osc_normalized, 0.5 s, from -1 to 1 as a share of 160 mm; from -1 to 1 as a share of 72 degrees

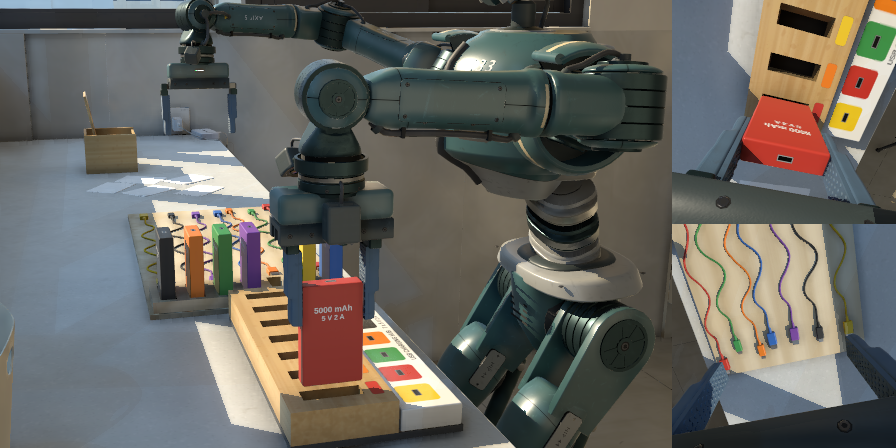R 496 -386 187, 0 11 -99, 100 2 1, 110. L 469 512 134, -1 0 -100, -100 -3 1, 62. Base. Camera 675 1311 431, -25 -94 -25, -97 25 1

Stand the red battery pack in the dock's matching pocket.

[0.000, 0.000, 0.000, 0.000, 0.000, 0.000, -1.00, -0.004, 0.008, -0.045, 0.000, 0.000, 0.000, 0.06, 0.000, 0.000, 0.000]
